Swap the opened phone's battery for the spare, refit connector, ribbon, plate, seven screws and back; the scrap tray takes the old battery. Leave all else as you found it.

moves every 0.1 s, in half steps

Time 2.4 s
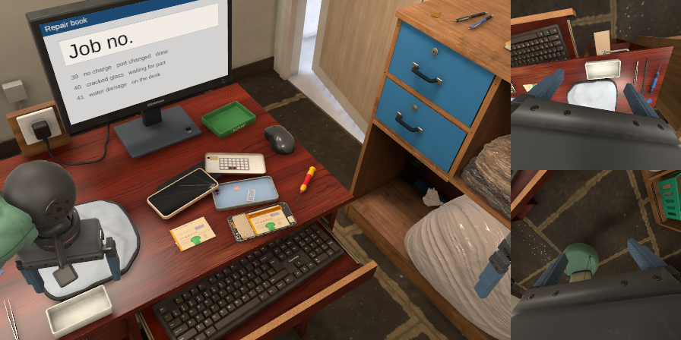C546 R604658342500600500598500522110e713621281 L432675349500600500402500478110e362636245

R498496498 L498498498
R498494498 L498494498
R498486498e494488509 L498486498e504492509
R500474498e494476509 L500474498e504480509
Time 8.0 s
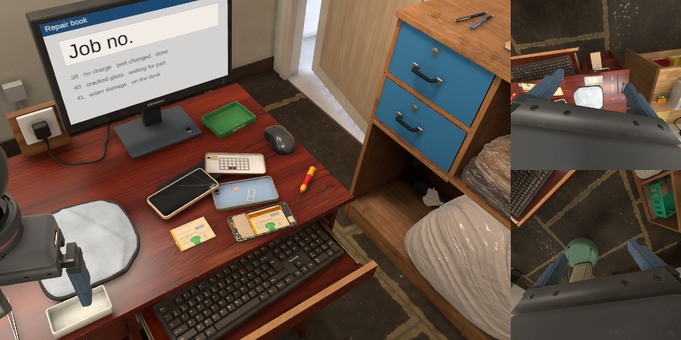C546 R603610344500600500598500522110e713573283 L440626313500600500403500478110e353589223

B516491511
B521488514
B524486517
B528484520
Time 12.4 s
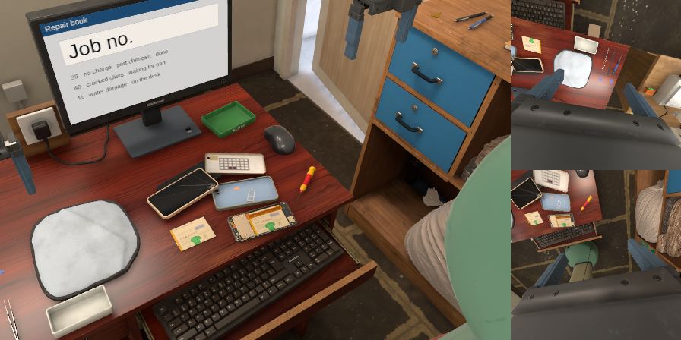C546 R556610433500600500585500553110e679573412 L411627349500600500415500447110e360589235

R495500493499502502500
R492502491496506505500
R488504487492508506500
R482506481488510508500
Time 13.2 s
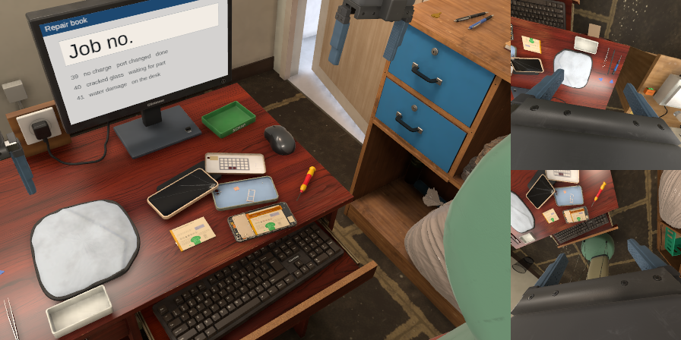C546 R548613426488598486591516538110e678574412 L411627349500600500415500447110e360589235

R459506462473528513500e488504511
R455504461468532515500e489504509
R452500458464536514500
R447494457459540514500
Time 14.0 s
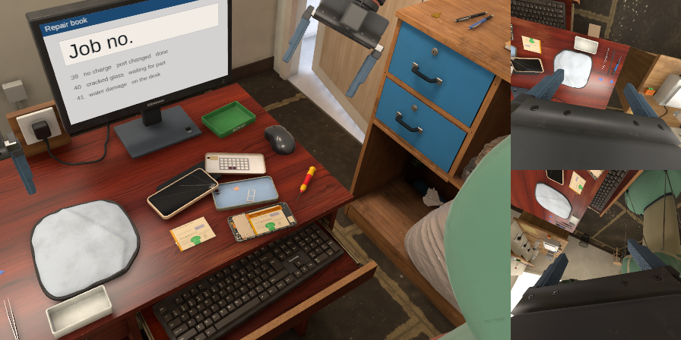C546 R526612410454574451588534467110e676577414 L411627349500600500415500447110e360589235

R439472479435554502500e488508511
R438470489432556499500e484512513
R438468499425558496500e487514512
R438468510419558493500e487512512
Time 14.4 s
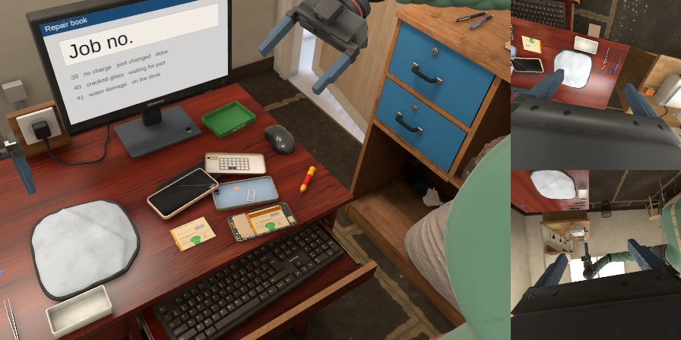C546 R514607407435551444569510429110e675579416 L411627349500600500415500447110e360589235

R442472524413560491500e481514513
R446478538410560488500e481514513
R450486552404562486500
R454498563401560483500
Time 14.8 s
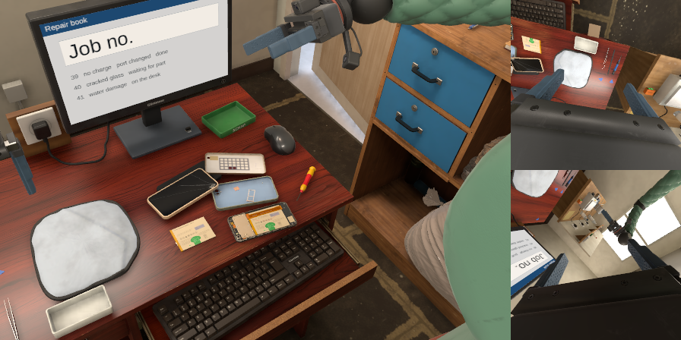C546 R502603414415523453532453418110e673581417 L411627349500600500415500447110e360589235

R461512572399560482500
R469526579398558483500
R479540582395560484500
R486552580398558483500
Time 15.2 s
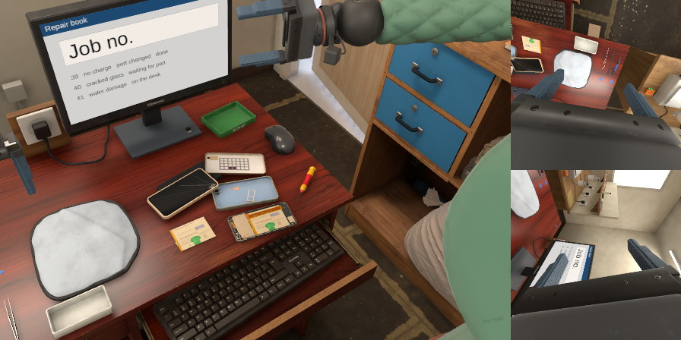C546 R494607430402510481496406468110e672585418 L411627349500600500415500447110e360589235

R494560577398556483500
R499566568402554484500
R504572559405556487500
R509572550410556488500e476512516
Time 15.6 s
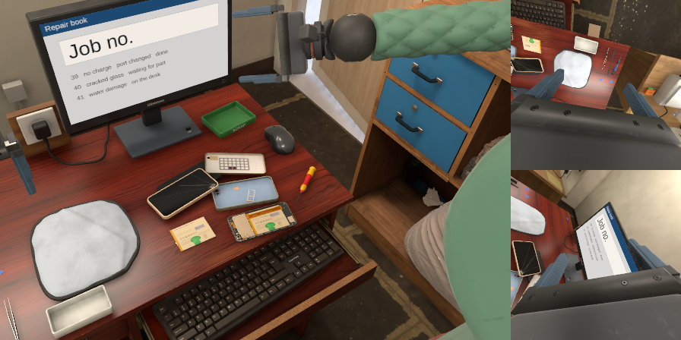C546 R493622448404522515489415552110e669587420 L411627349500600500415500447110e360589235

R514572541413554491500e473504516
R517568533417554492500e473502516
R520572523421554493500e473506516
R524570515424556493500e473504516
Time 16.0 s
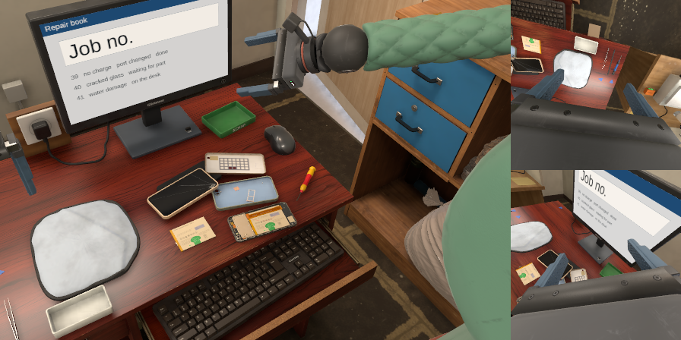C546 R496638455415543531515462591110e666588422 L411627349500600500415500447110e360589235

R528568508430554492500e470504516
R531570501431556491500e470506516
R534564495437556490500e474506515
R536564486441554489500e471506515
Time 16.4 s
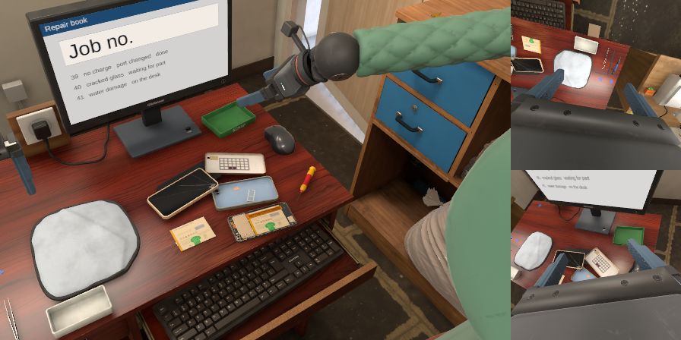C546 R503654456432565536552507585110e663590424 L411627349500600500415500447110e360589235

R537558482445554490500e475506513
R538552477449554488500e475504513
R539552473454552486500e475508513
R539544470458550485500e475506513
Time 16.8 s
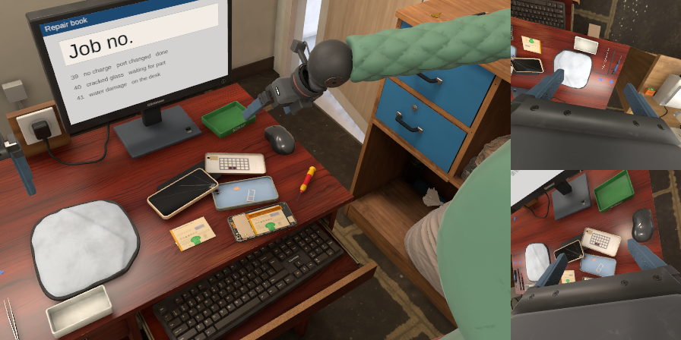C546 R511666452452582530581528552110e660591426 L411627349500600500415500447110e360590235

R539542467461548484500e475506513
R539538465465546483500e478504513
R537530466469544484500
R536526465472542484500
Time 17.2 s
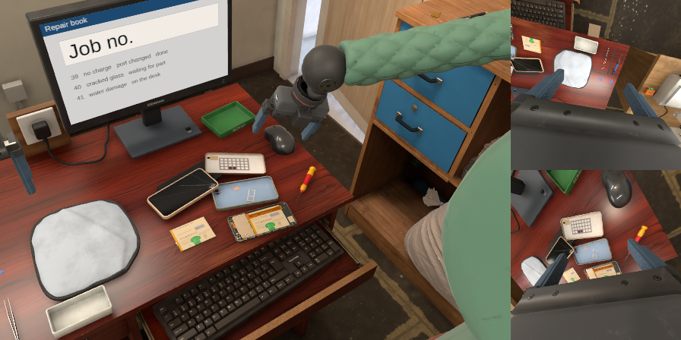C546 R518673446469593521594528517110e657591427 L411627349500600500415500447110e360589235

R533522468476538485500
R530516468479534485500
R529514470482530484500
R528510471485528484500
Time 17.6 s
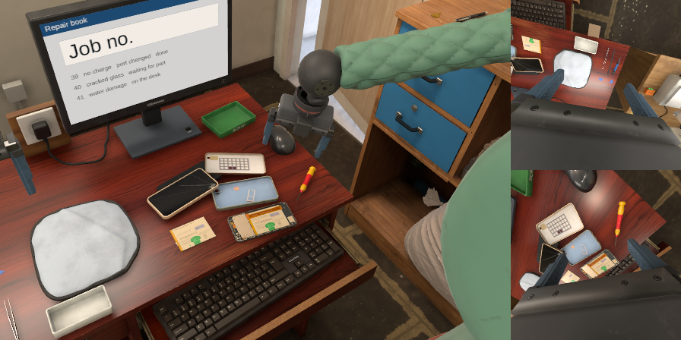C546 R525679439486598510597516484110e655593428 L411627349500600500415500447110e360589235

R525508474486524485500
R520506477488520487500
R517504480491518489500 L501498498
R514502483494514492500
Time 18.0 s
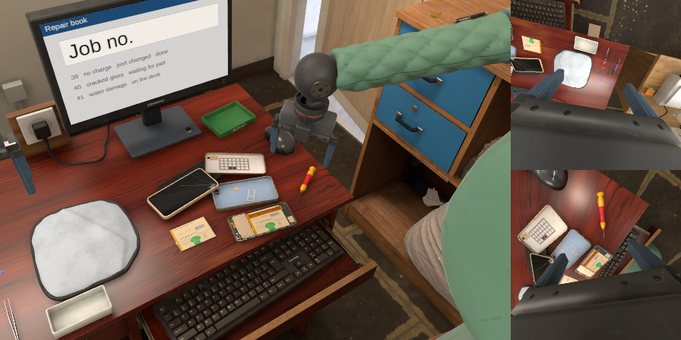C546 R529681434496600503594504468110e654593429 L411627349500600500415500447110e360589235

R512500486494512495500
R508500491495508496500
R507498495
R504498495
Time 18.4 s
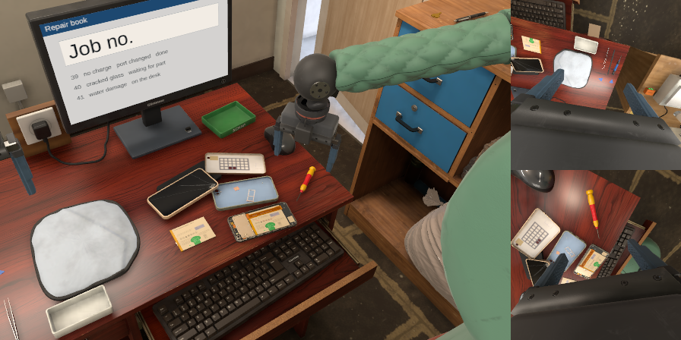C546 R531681432500600500592500462110e653593429 L411627349500600500415500447110e360589235

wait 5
R501496498
hold
hold
hold
R503510497500500500460 L521500513500500500460
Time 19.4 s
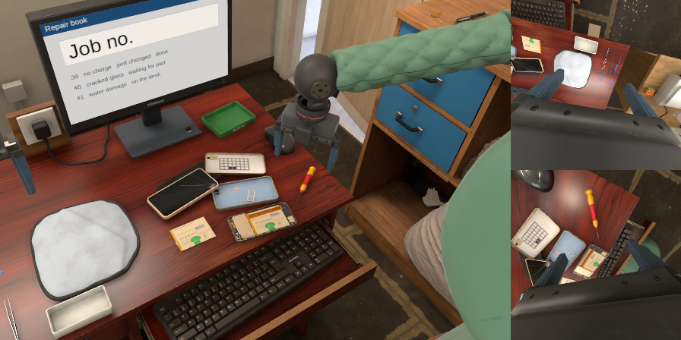C546 R531681432500600500592500462110e654593429 L411627349500600500416500446110e360589235

R503528497500500500460 L542504531500500500460
R503550500498502499460 L566510552500502500460
R502560501501502498460 L581514565500504500460
R503556500501500498460e477524509 L589514571500504500461e510500620
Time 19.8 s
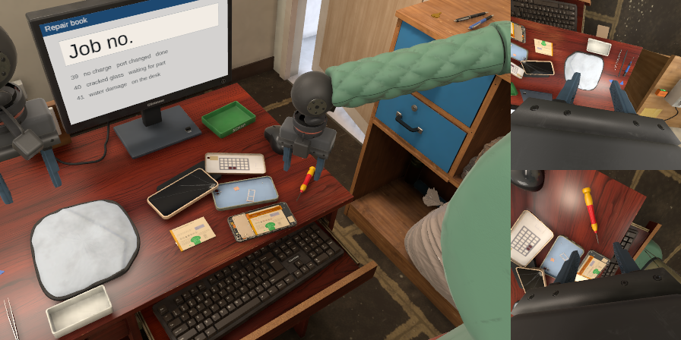C546 R531692432501600500592499461051e652597430 L426630361500600499415500448045e360590251

R503546497e479516509 L592514571e516496622
R503534497e483514507 L592512568502502501500
R501522496e485514505 L590512570502504501500
R500510497e490508505 L590514570501506498500
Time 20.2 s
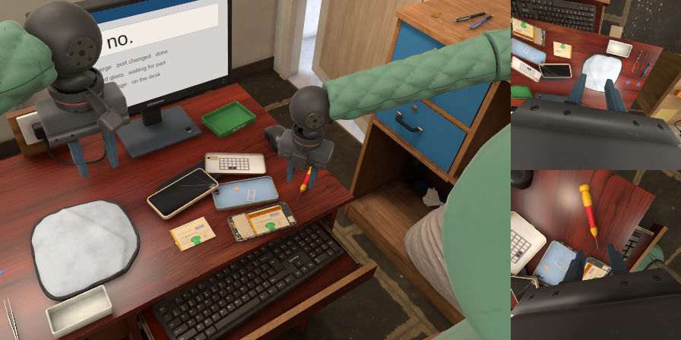C546 R532699432501600500592499461040e650600430 L445633376499600499413499450035e365588276

L590516570
L587516567501504498500
L586514569
L589516569502504501500
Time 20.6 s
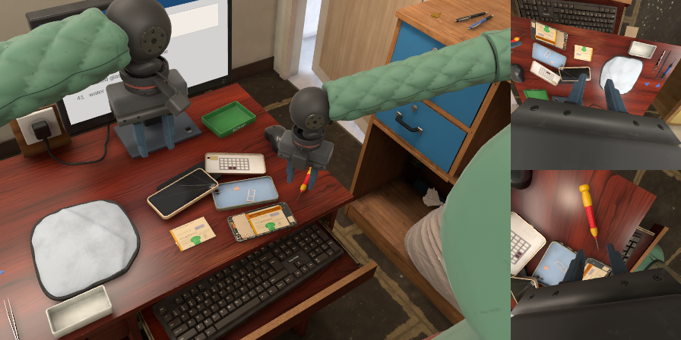C546 R532700432501600500592499461040e650600430 L464637392500600499412500452035e374591300

L587514567502504501500e557506602
Re492502503 L589512569501504498500
L587512570501504498500e567510597
Re488494505 L589512571503504500500
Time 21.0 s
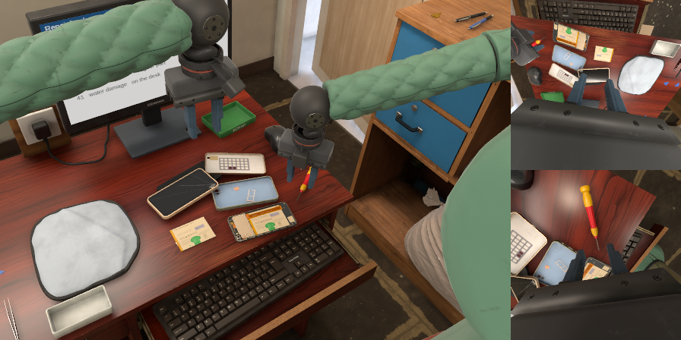C546 R532700432501600500592499461040e650600430 L483640407500600500411500455035e386590321

R501502496500500500500 L587522567500504500500
L575508560
L563512546501502498500
L544504535
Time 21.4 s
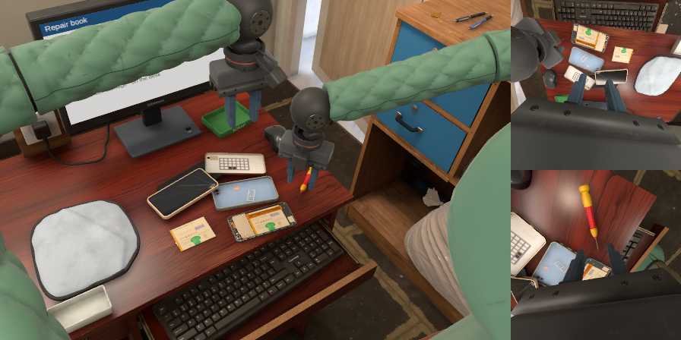C546 R532700432500600500592500461040e650600430 L497644419500600499410500457035e400592337

L530502523
L516500512
hold
hold
hold
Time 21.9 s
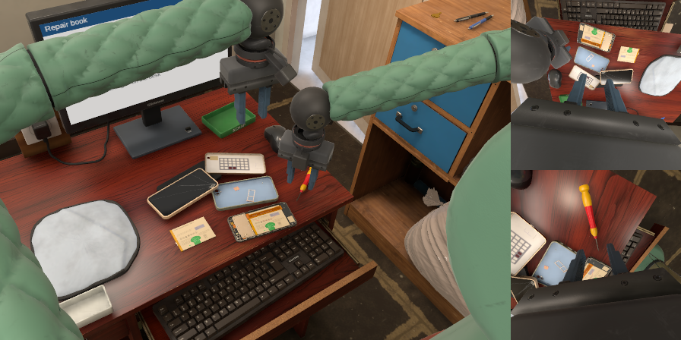C546 R532700432500600500592500461040e650600430 L501644422500600500410500457035e404593341

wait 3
R498496496 L498498496
L497498495
hold
R498496499
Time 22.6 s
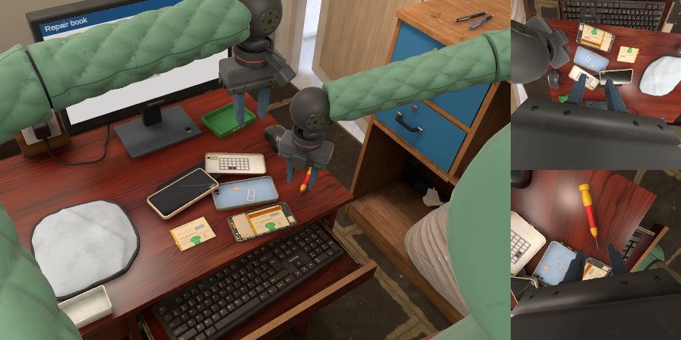C546 R531700432500600500592500461040e649600430 L501644422500600500410500457035e404593341

hold
R500498497500500500478
R501510496500502500500
R502524494
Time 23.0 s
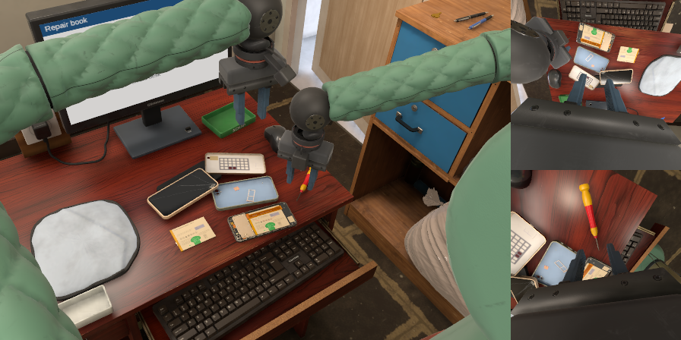C546 R531700432500600500592500461036e649600430 L501644422500600500410500457035e404593341

R501536493500502500500
R500540494500504500500
R500534497
R501524496
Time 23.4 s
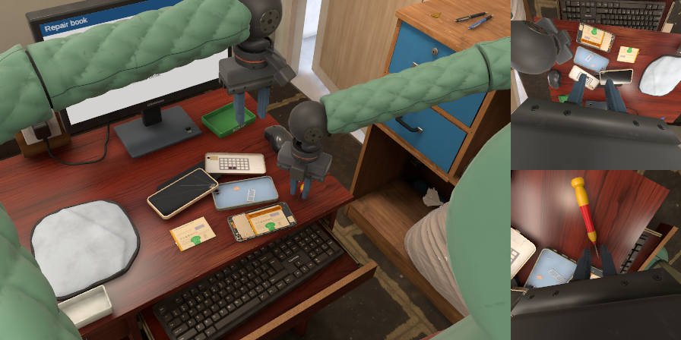C546 R532709431501600500591499459018e648605431 L501644422500600500410500457035e404593341

R500512497e488504505
R500506497
R498502499
hold
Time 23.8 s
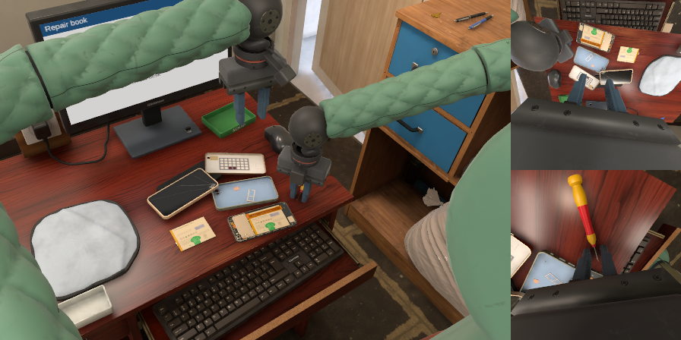C546 R532711431500600500591500459018e647605431 L501644422500600500410500457035e404593341

hold
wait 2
R500498497
R500496497500500500482
hold
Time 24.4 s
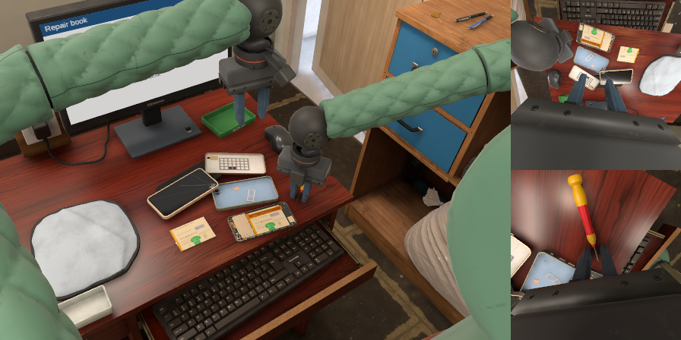C546 R532711431500600500591500459018e647605431 L501644422500600500410500457035e404593341

hold
hold
hold
hold
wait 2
